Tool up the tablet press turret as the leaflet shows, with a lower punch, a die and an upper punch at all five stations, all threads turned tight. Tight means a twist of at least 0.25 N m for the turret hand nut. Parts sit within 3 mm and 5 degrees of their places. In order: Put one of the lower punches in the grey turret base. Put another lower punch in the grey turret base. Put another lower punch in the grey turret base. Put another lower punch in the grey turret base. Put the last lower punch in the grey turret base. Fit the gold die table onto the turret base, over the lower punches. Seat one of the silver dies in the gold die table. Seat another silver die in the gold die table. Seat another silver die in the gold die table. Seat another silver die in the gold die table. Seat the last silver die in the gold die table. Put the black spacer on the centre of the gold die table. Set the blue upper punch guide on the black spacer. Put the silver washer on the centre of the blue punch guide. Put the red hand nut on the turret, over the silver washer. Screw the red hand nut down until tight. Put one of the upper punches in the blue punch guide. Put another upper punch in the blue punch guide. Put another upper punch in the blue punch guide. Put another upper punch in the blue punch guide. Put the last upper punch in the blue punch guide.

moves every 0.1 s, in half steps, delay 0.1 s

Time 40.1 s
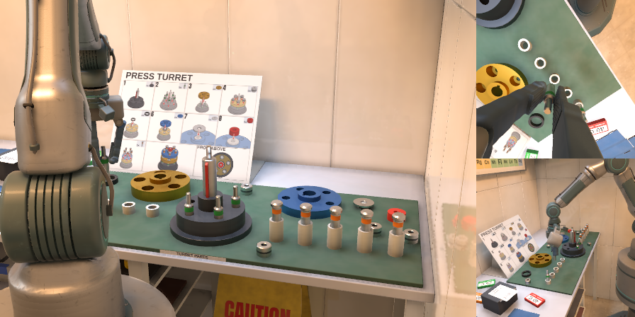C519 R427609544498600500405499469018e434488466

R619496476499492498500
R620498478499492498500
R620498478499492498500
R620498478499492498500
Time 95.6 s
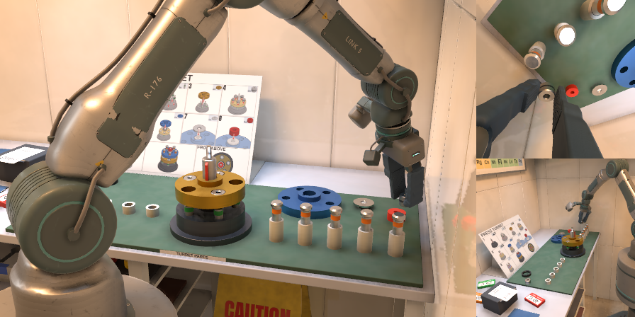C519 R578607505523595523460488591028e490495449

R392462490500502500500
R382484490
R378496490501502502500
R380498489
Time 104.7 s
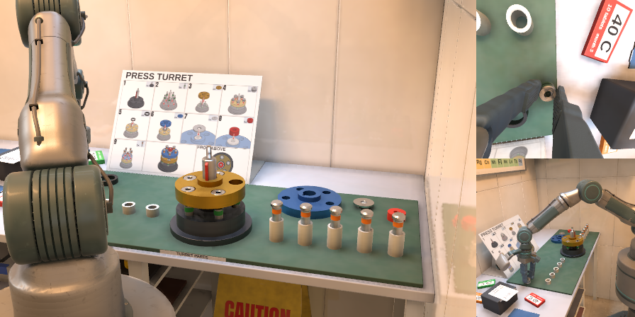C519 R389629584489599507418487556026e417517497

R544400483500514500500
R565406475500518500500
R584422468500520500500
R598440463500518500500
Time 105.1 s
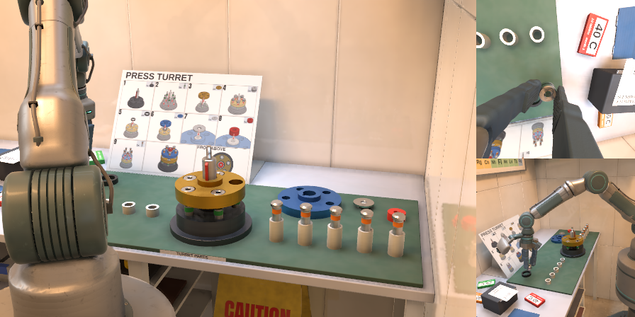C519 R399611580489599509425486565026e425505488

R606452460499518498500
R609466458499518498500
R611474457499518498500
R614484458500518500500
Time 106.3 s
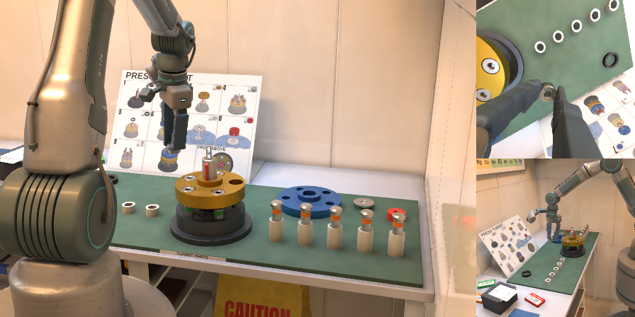C519 R466600555493599513455485588026e451488466

R612496452499518498500
R607498445499518498500
R599498436499518498500
R575498426499518498500
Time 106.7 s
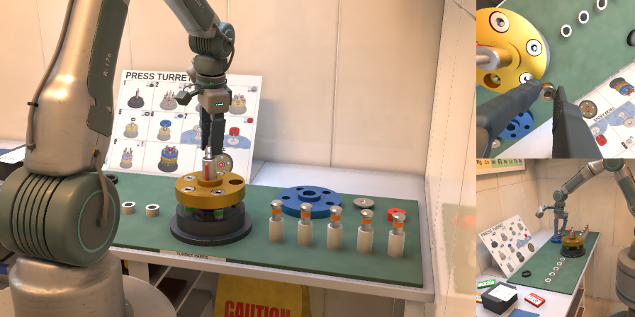C519 R488600545494599514467485593026e458487460

R550500421499516498500
R525502423501512497500
R511508437499510498500
R503516457500508500500
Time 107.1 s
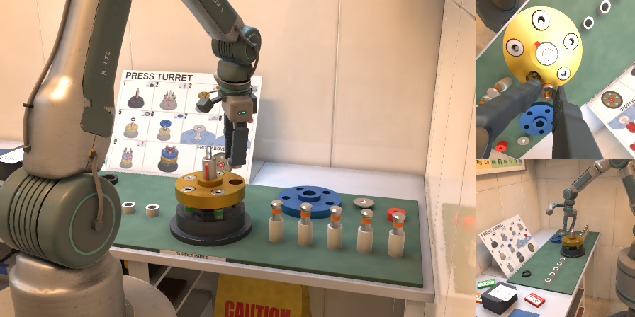C519 R497601530496599515476485596026e458483451

R500518478
R501512490500502500500
R499502496
hold
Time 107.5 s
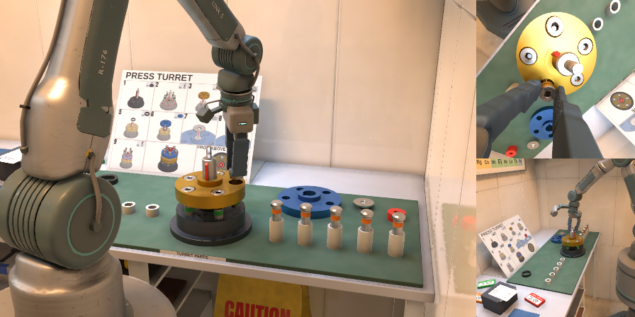C519 R497604526497599515480485597026e459483451

hold
hold
hold
R497502499
R496506498
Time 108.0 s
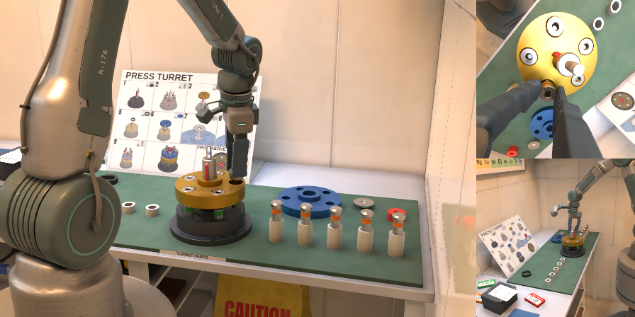C519 R497605526497599515480485597026e459483451

R496510498
R499510498
R499510498
R499510498
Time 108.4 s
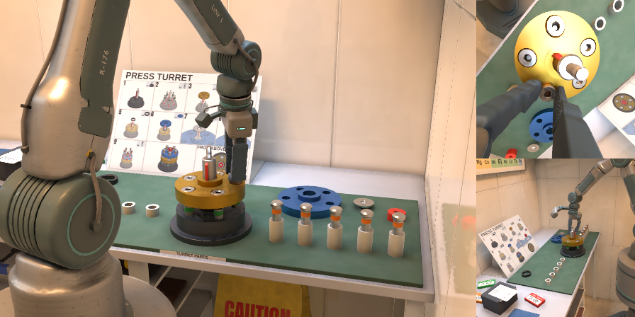C519 R497607526497599515480485597026e459484452

R499508498
R499504498
hold
R499498498
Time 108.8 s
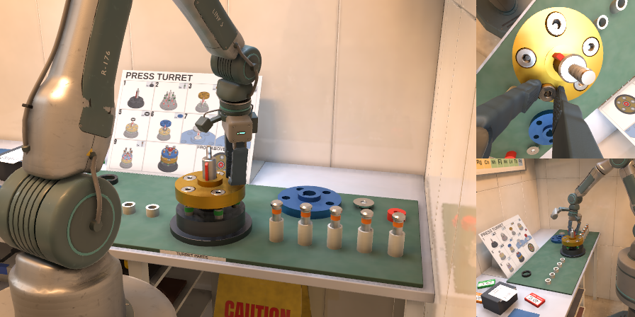C519 R497609526497599515480485597026e460484453

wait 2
R499498498500500500510
R499496498500500500507
R499494498
R500490500
R500484500
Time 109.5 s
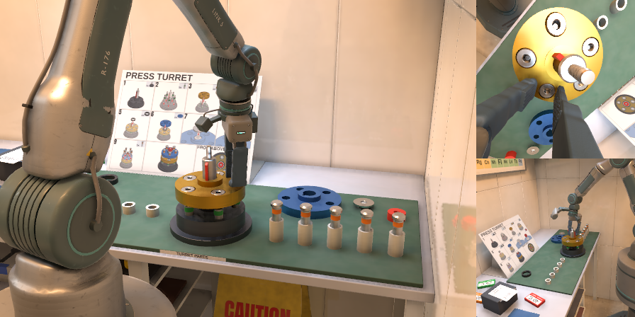C519 R497608526497599515480485597033e460484453

R500464500
R499446510500498500500
R501448545499490498500
R493466579499482498535
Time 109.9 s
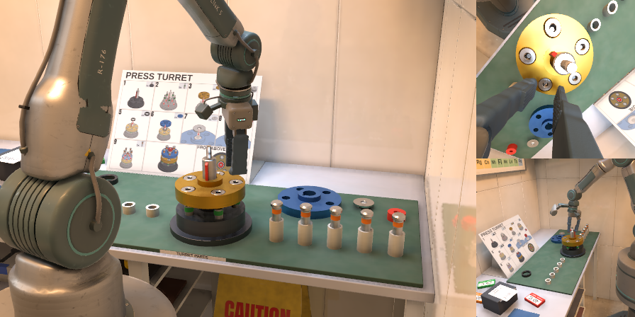C519 R497600529497599515477485596034e458483451

R467486594497476499500
R438494587498474501500
R415498574500472500500
R405498563502472499500
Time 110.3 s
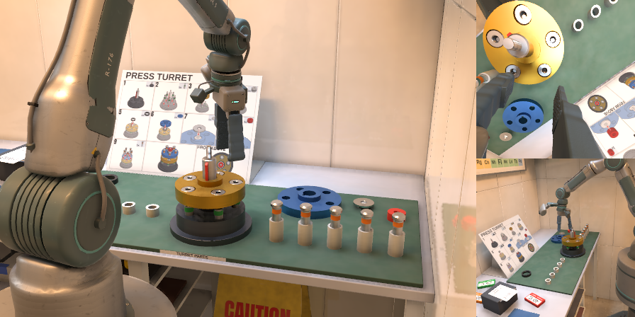C519 R487598547495599512460487591068e457488462

R398498556500472500500
R396496553500474500500
R395498551501474502500
R396498550501474502500
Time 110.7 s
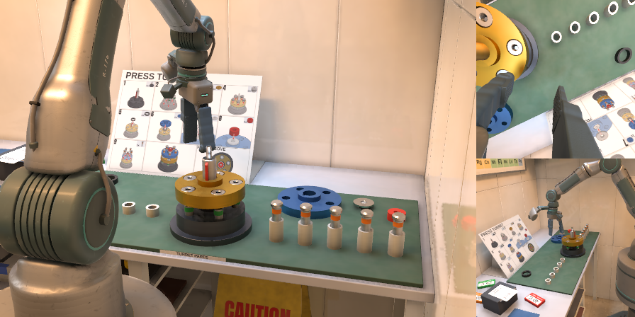C519 R466598559494599510444488582068e450490470

R396498550500472500500
R396498550500472500500
R395500548500474500500
R398502549501474502500
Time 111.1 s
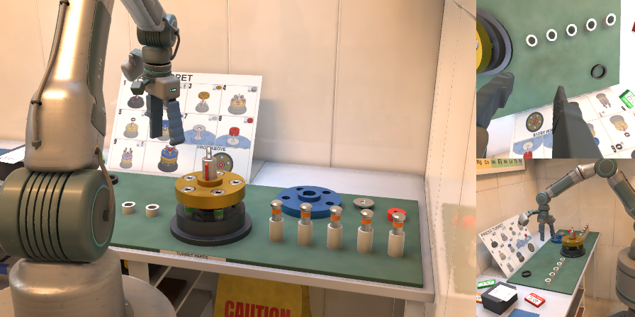C519 R446599570493599508429489570069e443495478

R398508549500474500500
R398514549500472500500
R400522548500472500500
R403532546501474502500
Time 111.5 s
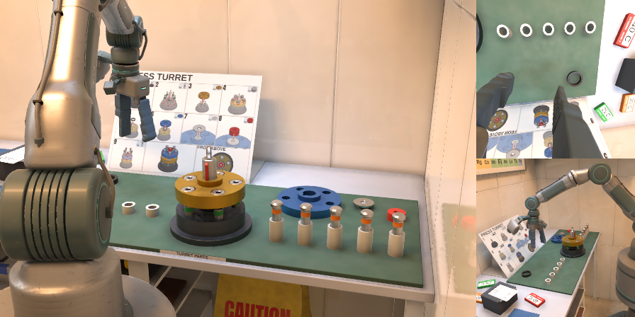C519 R425602580492600505417491555068e434503487

R409544544501474502500
R419556540500474500500
R436566531500476500500
R454570521500480500500
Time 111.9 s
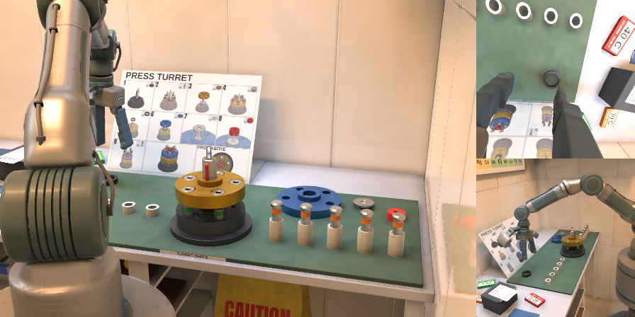C519 R408613589492600503408492539068e426516498

R473566511501482502500
R484556506503486501500
R494540502503490501500
R497526499502494499500
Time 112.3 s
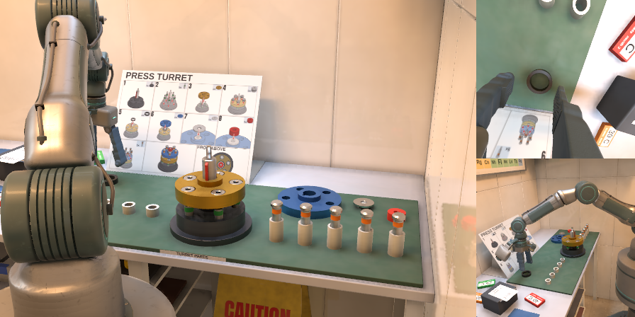C519 R404625591492600503405491529068e424523502

R501512497500496500500
hold
R502496499
hold
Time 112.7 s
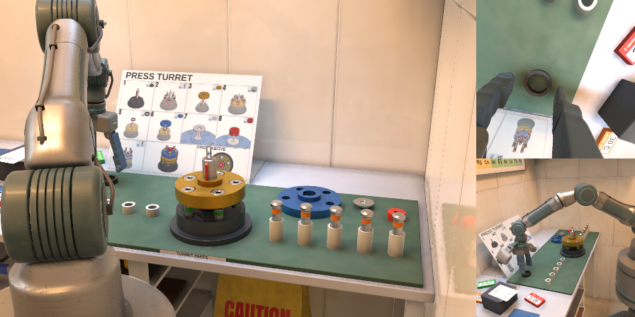C519 R404627591492600502404491527069e423524503

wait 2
R503512498
R505532497
R505540497501502502500
R503532498501502502492
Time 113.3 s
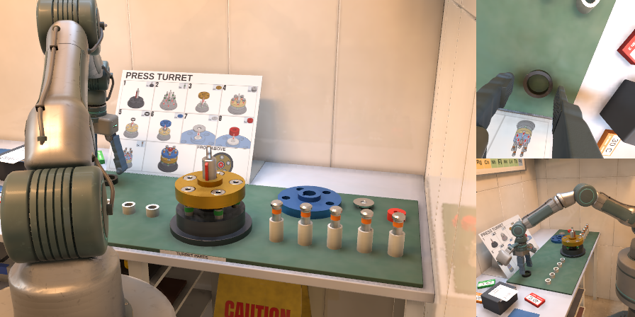C519 R405632591492600502404491528068e424526505

R503514498
R507504496500500500478
hold
hold
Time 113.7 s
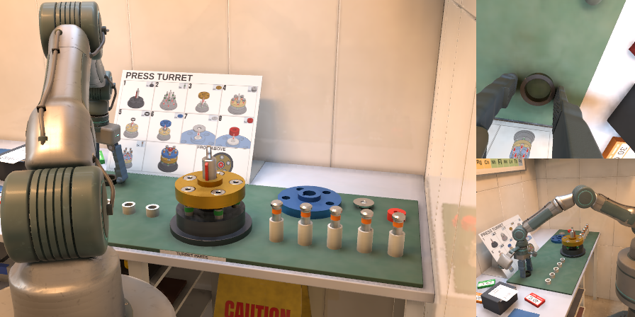C519 R406635591491600502405491528055e424526505

hold
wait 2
R501490497
R501466497
R502436496
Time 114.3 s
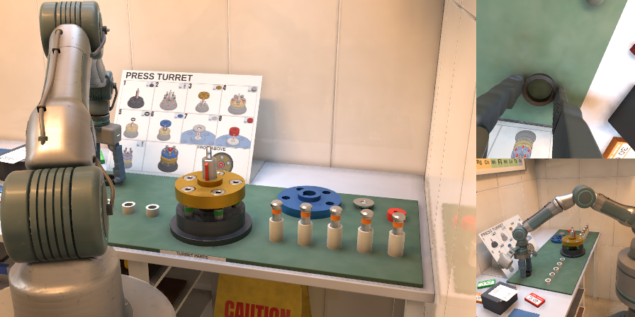C519 R406634591491600502405491528054e424526504

R504408495
R504396492
R508388490
R511386488500498500500
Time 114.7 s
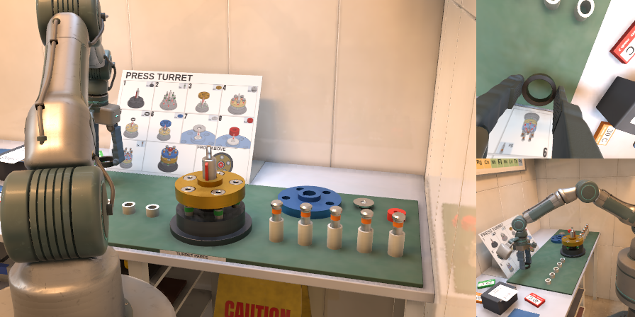C519 R406617590491600503405491528054e425517499

R517384482
R520386477
R529390471
R535396467
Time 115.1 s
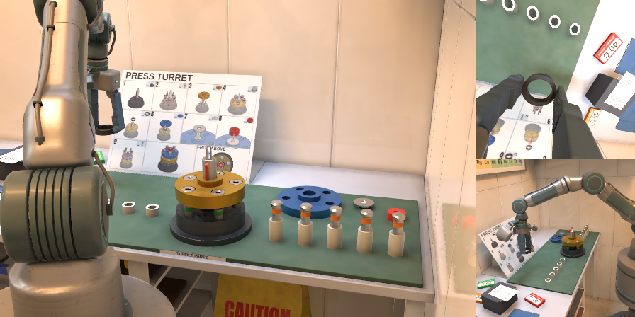C519 R410594587491600503404490527054e428507491

R546402457
R554412447
R564426438
R570442432
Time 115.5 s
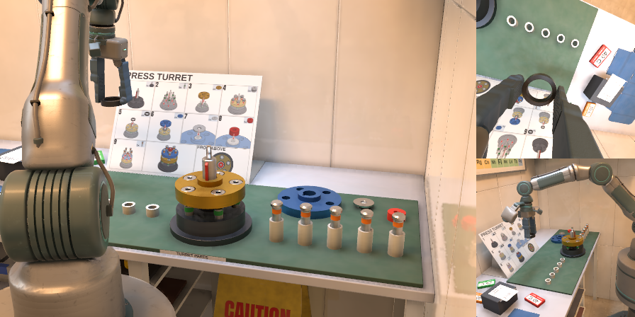C519 R419576578491600503404490527054e433497480

R578460426
R580476422
R585488422
R584494420
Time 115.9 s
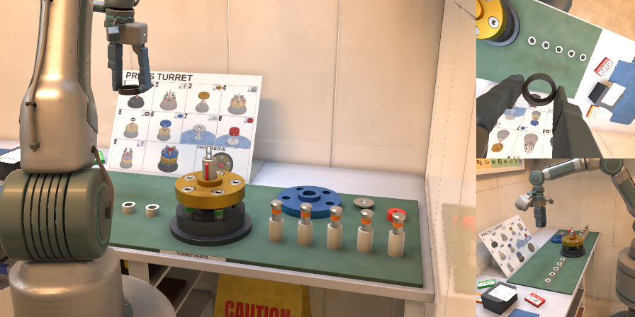C519 R434568564490599503404490527054e440487465

R585498422
R584500420
R586502421
R586506421
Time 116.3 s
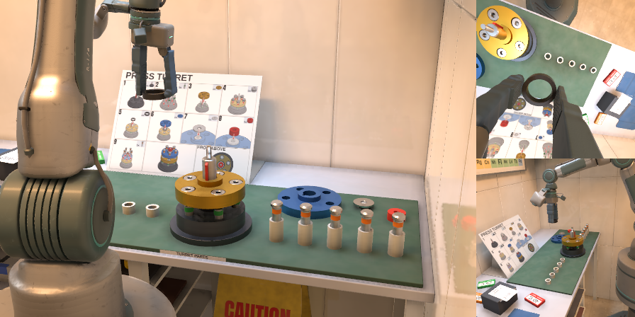C519 R451569548490599503404490527054e444482452

R585512422
R581520424
R578534426498500497500
R569548434
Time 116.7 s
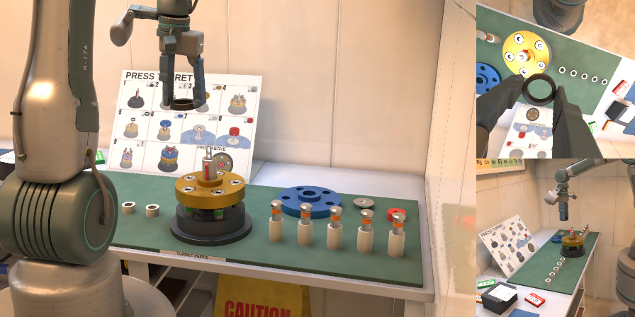C519 R468572532490599503404489527054e447479443

R551562451
R532568469
R516568484
R506558494
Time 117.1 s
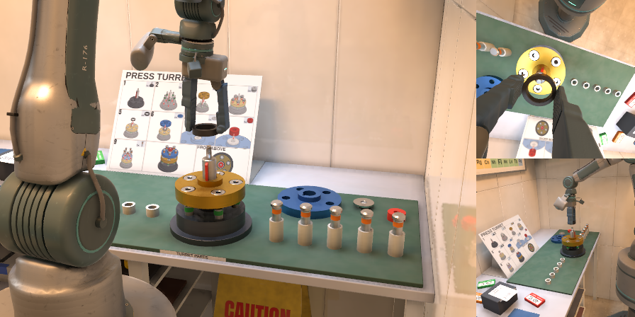C519 R477585523491600502404490527054e449479443

R501542497
R499526498
R499512498
hold
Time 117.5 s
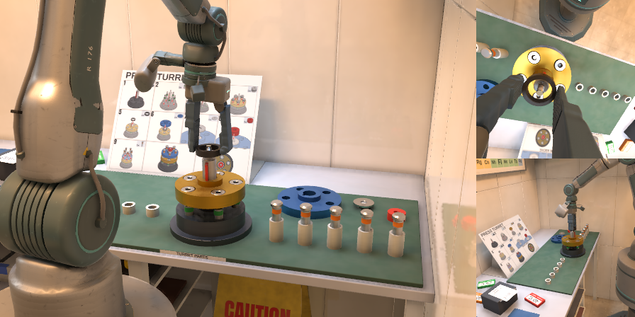C519 R477593523491600502404491527054e450480446

hold
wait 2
R499500498
R500512500
R498524501
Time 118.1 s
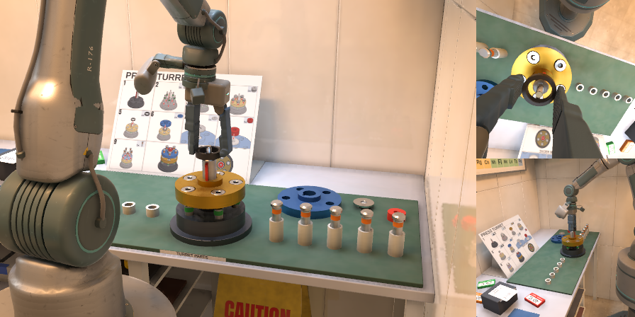C519 R477594523491600502404491527054e451480447

R498532501501500502500
R499534498
R501534497
R499532498
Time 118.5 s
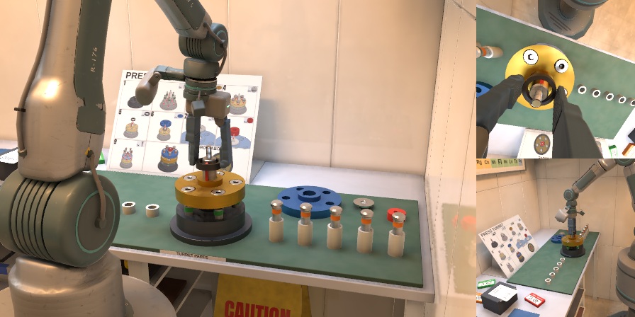C519 R477602524491600503404490527054e452482450

R500524500
R499516498
hold
hold
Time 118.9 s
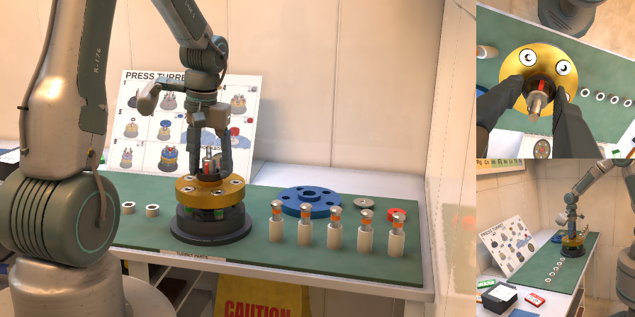C519 R477605524491600503404490527054e453483452

hold
R499498498502500499511
hold
hold
hold
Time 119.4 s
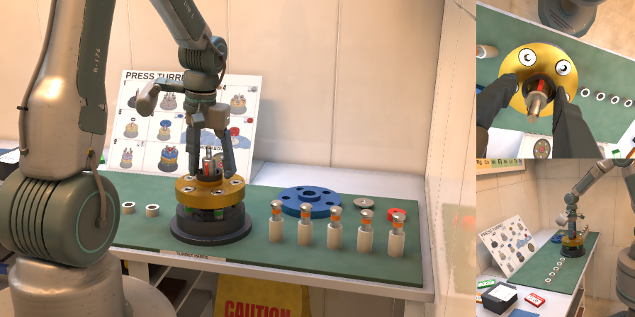C519 R477606524491600504404491527066e453483452

R499496498
R497492499
R496482501
R496460498
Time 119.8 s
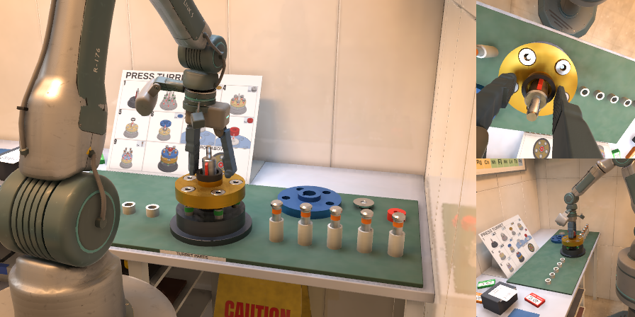C519 R477604524491600503404491527066e452482451

R498434497
R499408498
R503394501
R516388506498504501500
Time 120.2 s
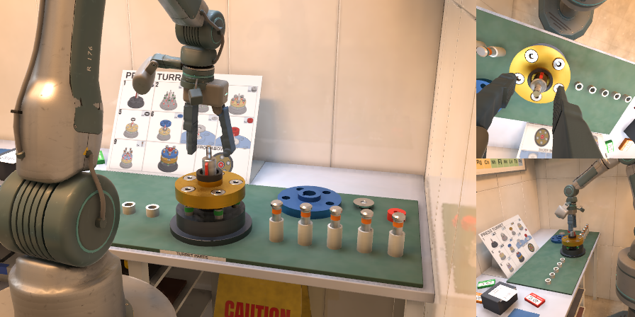C519 R476588524491600504404491527066e449479444

R536396514498506501503
R562416528498508501500
R583438541499508498500
R599460547499510498500
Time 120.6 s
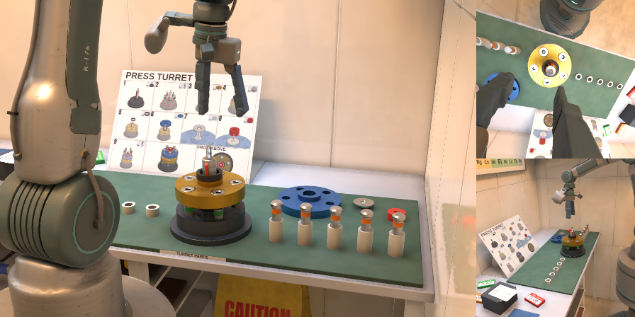C519 R487570529491600504406490532069e452480445

R604476551499510498500
R605492550499510498500
R605504550499508498500
R603522549501508497500
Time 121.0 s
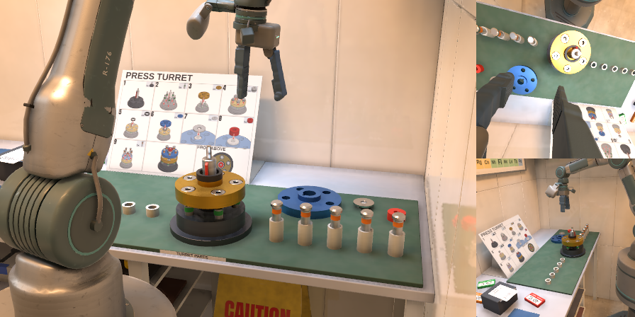C519 R508568539492600503408491538069e463487458

R596542546501510497500
R583564541501510497500
R571582534501510497500
R557598527501508497500
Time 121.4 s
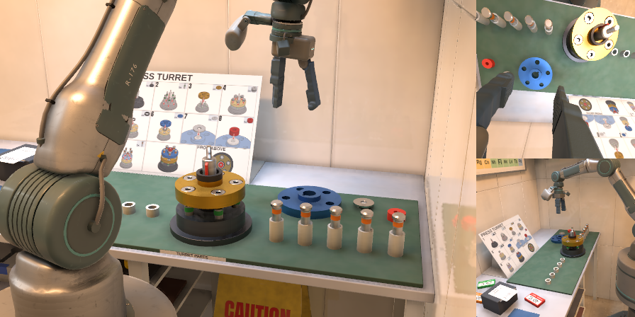C519 R526580548493600503411492544069e475498470

R545606520501508497500
R532612515501510497500
R522612512501510497500
R514606507501508497500
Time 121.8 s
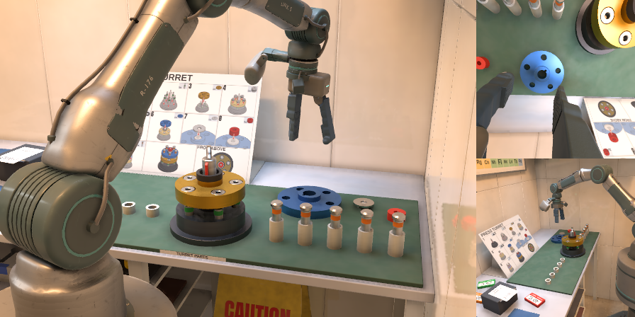C519 R534602552493600503414493550069e483507477

R508594504501506497500
R503578501502506499500
R500562500502506499500
R502546499
